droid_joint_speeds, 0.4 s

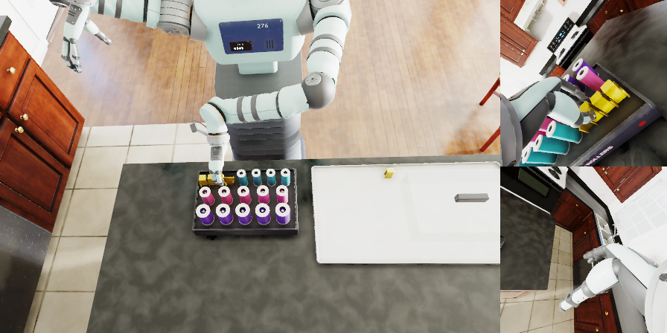R joints 150 100 -93 114 -143 149 -171, 327 -357 466, 0 0 -100, 83 -56 0, 81, tips 13 -10 103, 18 89 104, 3 90 105. L joints 96 12 -89 91 76 -102 138, 468 -113 81, 16 2 -99, -99 0 -16, 13, tips 13 -26 104, 18 -51 105, 4 -51 105. Torso joints 304. Base. Camera 952 82 1046, -47 -9 -88, -2 100 -10

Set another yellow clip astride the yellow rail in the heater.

[0.00, 0.00, 0.00, 0.00, 0.00, 0.00, 0.00, 0.00, 0.000, 0.000, 0.000, 0.000, 0.000, 0.000, 0.000, 0.000, 0.000, 0.00, 0.00, 0.00, 0.00, 0.00, 0.00, 0.00, 0.80, -0.002, 0.030, 0.008, 0.001, -0.018, 0.005, 0.000, -0.012, 0.003, 0.000, 0.000, 0.000, 0.000]
